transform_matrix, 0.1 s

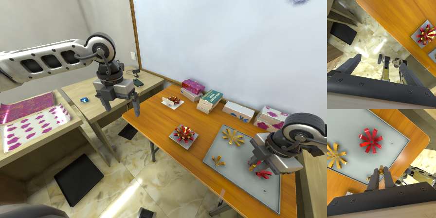R 365 -263 109, -1 0 -100, -95 -31 1, 14. L 382 243 254, 0 0 -100, 0 -100 0, 110. Base. Camera 122 20 523, 74 18 -65, 24 -97 0
right matrix: 0.308 -0.951 -0.005 0.365 -0.951 -0.308 -0.003 -0.263 0.002 0.006 -1.000 0.109; gripper: 0.014
left matrix: 1.000 0.001 0.000 0.382 0.001 -1.000 0.001 0.243 0.000 -0.001 -1.000 0.254; gripper: 0.110
base: 0.000 0.000 0.000

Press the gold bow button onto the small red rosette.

right matrix: 0.308 -0.951 0.000 0.389 -0.951 -0.308 0.000 -0.217 0.000 0.000 -1.000 0.110; gripper: 0.000
